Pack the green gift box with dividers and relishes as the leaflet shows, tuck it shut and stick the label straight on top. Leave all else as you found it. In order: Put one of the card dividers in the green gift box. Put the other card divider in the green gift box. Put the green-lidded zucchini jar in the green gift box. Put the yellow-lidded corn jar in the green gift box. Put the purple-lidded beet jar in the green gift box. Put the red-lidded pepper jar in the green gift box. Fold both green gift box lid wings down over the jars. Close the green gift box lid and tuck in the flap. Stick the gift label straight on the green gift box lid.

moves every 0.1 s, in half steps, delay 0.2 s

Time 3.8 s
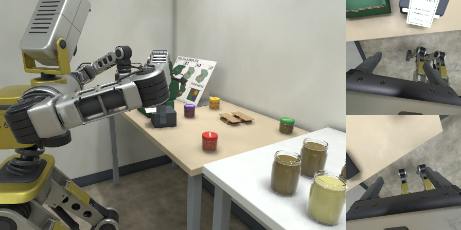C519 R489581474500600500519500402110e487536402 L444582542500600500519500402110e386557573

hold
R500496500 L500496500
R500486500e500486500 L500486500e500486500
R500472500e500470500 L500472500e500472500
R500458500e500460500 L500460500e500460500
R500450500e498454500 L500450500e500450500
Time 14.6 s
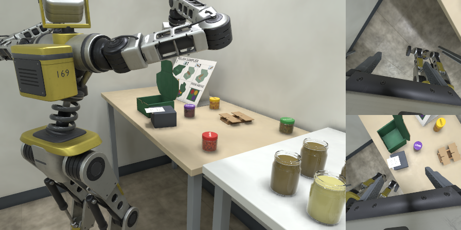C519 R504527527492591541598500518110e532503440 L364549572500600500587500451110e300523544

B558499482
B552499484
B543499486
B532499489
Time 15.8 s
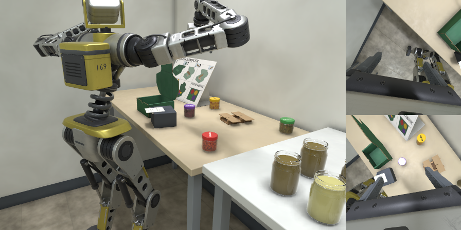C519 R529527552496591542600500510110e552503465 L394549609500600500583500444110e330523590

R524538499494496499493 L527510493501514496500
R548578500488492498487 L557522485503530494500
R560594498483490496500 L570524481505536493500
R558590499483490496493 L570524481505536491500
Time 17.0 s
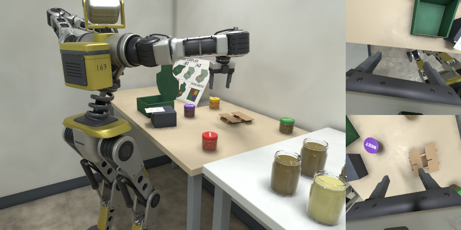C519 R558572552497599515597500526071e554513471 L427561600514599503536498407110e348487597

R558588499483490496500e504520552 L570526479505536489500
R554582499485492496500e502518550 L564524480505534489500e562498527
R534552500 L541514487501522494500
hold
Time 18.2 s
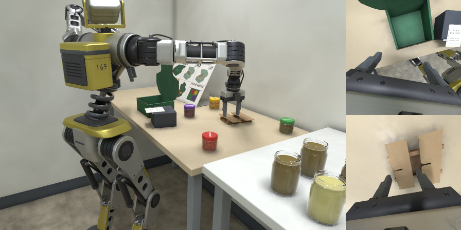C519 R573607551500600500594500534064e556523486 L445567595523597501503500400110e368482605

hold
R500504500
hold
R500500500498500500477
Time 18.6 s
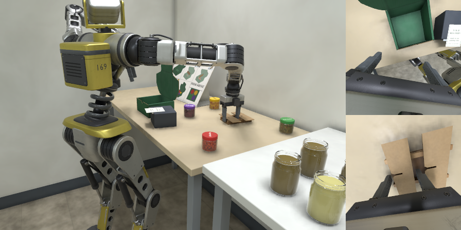C519 R573612551500600500594500534064e555526488 L445567595523597501503500400110e368482605

hold
hold
R500500500
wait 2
R498462500502500500490 L509502507488494498488
R494426499502502500500e503464477 L518504514475488495475e497514508
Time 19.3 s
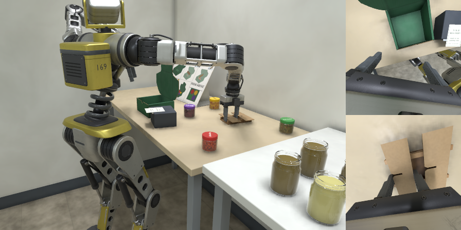C519 R573612551500600500594500534049e555526488 L445567595523597501503500400110e368483605

R473420497500508504500 L520504518471484496500e496532517
R449436492501514510500 L520504518471484496488
R422450490504520514500 L522504517471484496500
R404458488506526515500 L522502517471484494488
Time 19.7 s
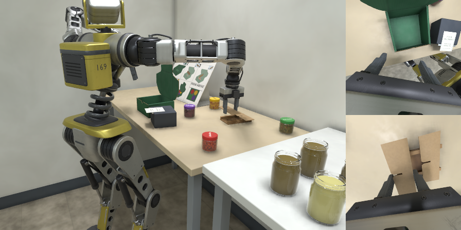C519 R571600551499600501595500532049e556521484 L448568597525596488511485402085e368486607

R396462489506528517500 L522504515471484494500
R394462487504528520500 L522504517471484496488
R394460489506528519500 L522502517471484496500e512524513
R396460489506528519500 L522502517471484494487e513518510
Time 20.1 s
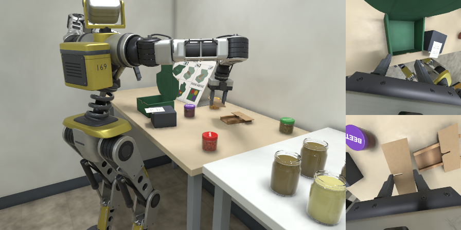C519 R551590548490599506598509515049e555518475 L453569601531590471521463409061e368494611

R394460489506528519500 L522502517471484494500e513520510
R394462489506528519500 L522502517471484496488
R396464493506528519500 L522502517471484496500
R401466498506528517500e500490498 L520500518473486495500e515518508
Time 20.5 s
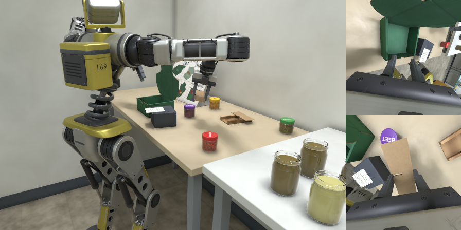C519 R529581546479597514597522495049e554517468 L458569605539581456530443423036e371499613

R404472508506528517500e502488514 L511500511483490496500e513504504
R409478517506526519500e505492526 L504500503
R415484529506526519500e506492546
R420490540506528517500 L500500500500500500500
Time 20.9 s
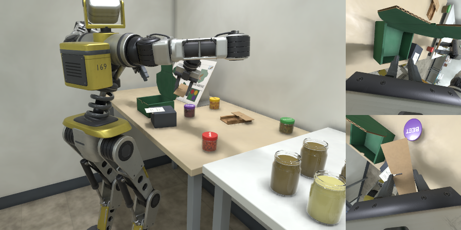C519 R507574545471593524591535476049e554516467 L462569608546570446535430438024e374503615

R424498554506528517500
R429504563508528519500
R437510574508528517500
R440516584506528517500e485516605
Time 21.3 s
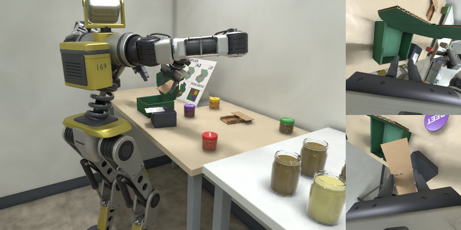C519 R489572554465587535579547461049e555514481 L462569608546570446535429438024e374503615

R443520592506528517500
R445522594508528517500
R447522595508530517500 L500500500
R447524595508530517500
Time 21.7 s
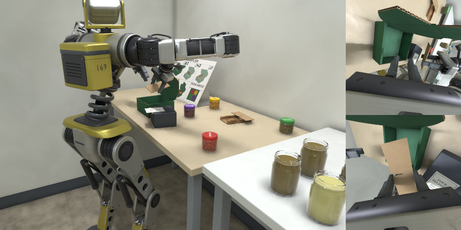C519 R476575571462581546563559448049e553518503 L462569608546570446535430438024e374503615

R447524595508528517500e451558577
R453520589508526515500
R472512554505518509500
R492506519
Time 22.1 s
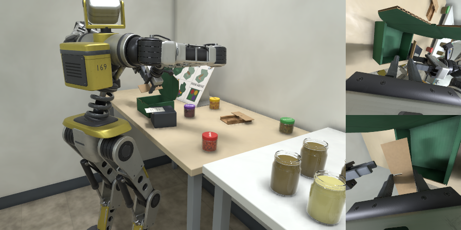C519 R464580591463573558543568441049e544530521 L462569608546570446535430438024e374503615

hold
hold
hold
hold
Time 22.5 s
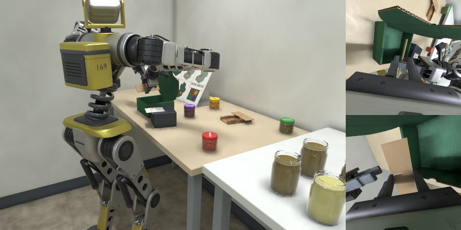C519 R460581598465570562535571439049e540535526 L462569608546570446535430438024e374503615

L514522482e523494503
L526542467e541490505
L526542468e543492505
L517530478e532492502
L509516489500498500500
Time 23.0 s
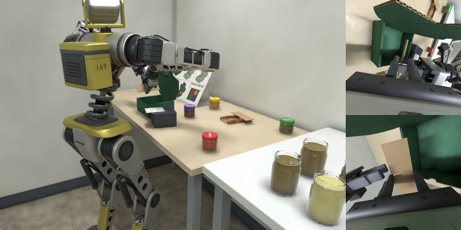C519 R460581598465570562535571439049e540535526 L465574604546570446535429438024e378502616

hold
hold
L500500500500500500476
hold
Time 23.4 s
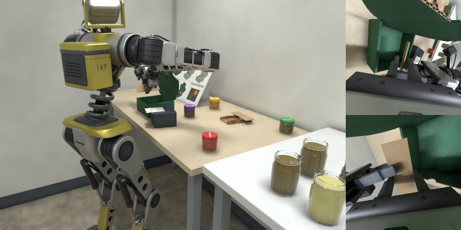C519 R460581598465570562535571439049e540535526 L467578601547570446535429438024e382501616

hold
hold
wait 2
R500500500500500500513
hold
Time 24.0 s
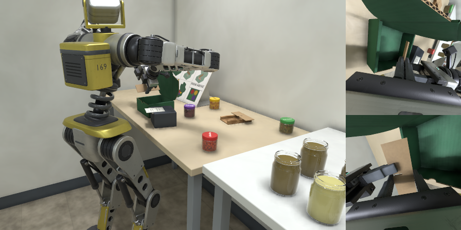C519 R460581598465570562535571439049e540535526 L467578601547570446535429439001e382501616

hold
hold
R507488491
R517468474
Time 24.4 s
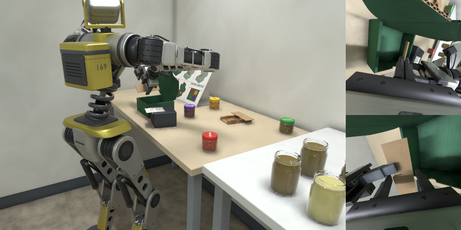C519 R460581598465570562535571439062e540535526 L467578601547570446535429438001e382501616

R528450464498504500500
R536440467494508501500e530452466
R547432476490516503500e526442467 L483490490e477498497
R557422485488524503500e522440465 L454474473e442494489
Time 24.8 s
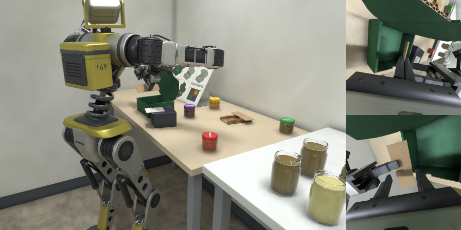C519 R464574592466571562533571438062e543531521 L467578601547570446535429438001e382501616

R561416488486528504500 L433462462
R563416488485528506500 L426458457
R565418488485528506500 L428458457
R565418488487528506500e508448465 L428460459
